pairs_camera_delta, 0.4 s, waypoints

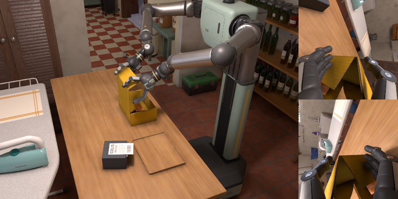R -174 -134 1648, -71 69 -10, 21 35 91, 80, tips 0 -49 145, 23 48 147, 0 48 147, -23 49 146. L -100 -34 1494, -83 54 14, -56 -80 -21, 80, tips 0 49 144, 23 -47 147, 0 -48 146, -23 -50 146. Base. Camera 998, 0 -84 -54

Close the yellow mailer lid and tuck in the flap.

R: position x=+2 y=+4 z=+2 rotation rx=-0.3 ry=+0.1 rz=-0.1 grip=+1 thumb thumb_x=+0 thumb_y=+0 thumb_z=+0 index index_x=+0 index_y=+0 index_z=+0 middle middle_x=+0 middle_y=+0 middle_z=+0 ring ring_x=+0 ring_y=-4 ring_z=+1 | L: position x=+1 y=+2 z=+4 rotation rx=+0.4 ry=-0.1 rz=+0.1 grip=+1 thumb thumb_x=+0 thumb_y=+0 thumb_z=+0 index index_x=+0 index_y=-1 index_z=+0 middle middle_x=+0 middle_y=+0 middle_z=+0 ring ring_x=+0 ring_y=+4 ring_z=+1 | base forward=+0 left=+0 turn_left=+0.0
